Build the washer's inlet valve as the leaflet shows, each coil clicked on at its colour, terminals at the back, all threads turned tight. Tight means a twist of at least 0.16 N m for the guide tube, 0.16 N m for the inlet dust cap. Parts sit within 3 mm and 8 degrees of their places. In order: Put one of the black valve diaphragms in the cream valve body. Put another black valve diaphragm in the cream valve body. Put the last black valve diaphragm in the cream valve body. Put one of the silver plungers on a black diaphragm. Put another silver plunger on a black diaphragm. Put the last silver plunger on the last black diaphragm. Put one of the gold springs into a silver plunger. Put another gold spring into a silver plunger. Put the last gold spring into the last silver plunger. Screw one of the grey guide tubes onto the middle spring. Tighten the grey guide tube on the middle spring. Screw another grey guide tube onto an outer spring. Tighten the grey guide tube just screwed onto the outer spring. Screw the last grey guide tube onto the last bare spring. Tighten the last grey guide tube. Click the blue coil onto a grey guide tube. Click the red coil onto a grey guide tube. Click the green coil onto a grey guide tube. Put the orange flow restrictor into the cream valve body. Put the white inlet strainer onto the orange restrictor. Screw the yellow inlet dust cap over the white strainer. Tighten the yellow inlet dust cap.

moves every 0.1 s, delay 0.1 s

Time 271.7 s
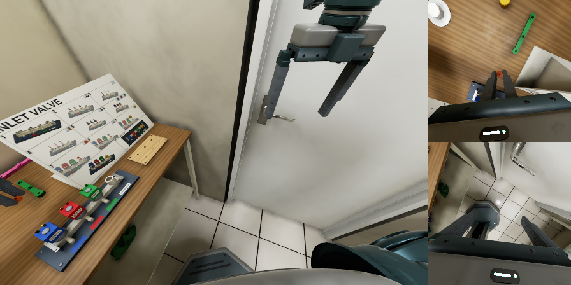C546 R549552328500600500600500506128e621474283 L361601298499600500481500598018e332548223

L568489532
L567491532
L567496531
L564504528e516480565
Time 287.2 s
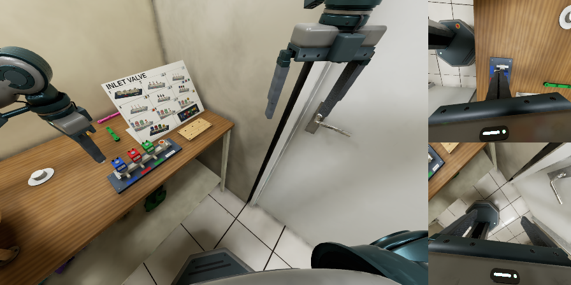C546 R549552328500600500600500506128e621474283 L409592326499600499413500550002e344545277

L549505560501508499500e544494558
L548506560501509499500
L546512558501509499500
L543519553501508499500
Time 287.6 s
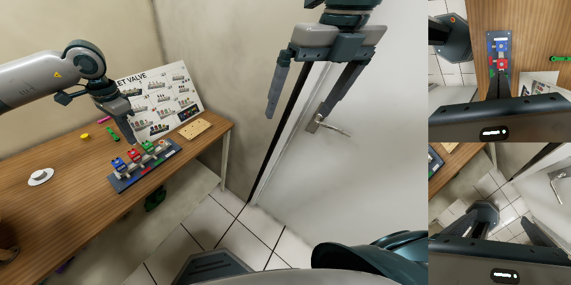C546 R549551328500600500600500506128e621474283 L428593349499600499420500560002e364542302

L534528542501507499500
L522533528
L511532515502503499500
L503526506
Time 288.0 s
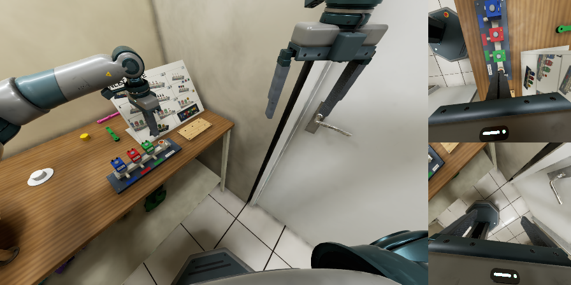C546 R549551327500600500600500506128e621474282 L439603363499600499425500566002e374547311

L500517501
L500508499500500500500
L500502499
hold
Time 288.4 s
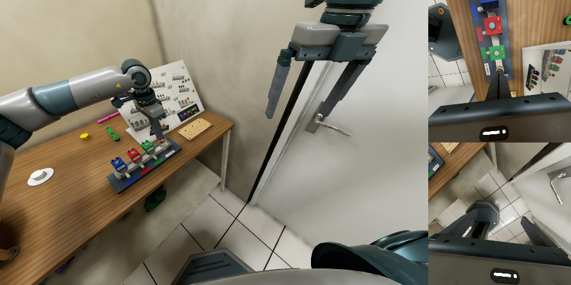C546 R549551327500600500600500506128e621474282 L440608364500600500425500566002e374550312

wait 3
L499499499
L498500498
hold
L498499498
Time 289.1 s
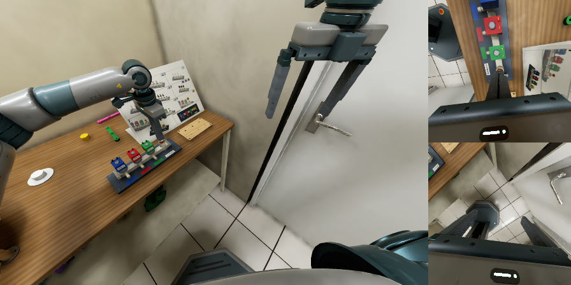C546 R549551327500600500600500506128e621474282 L440609364500600500425500566002e374550311

L499499499
hold
hold
L500503499
L500507499
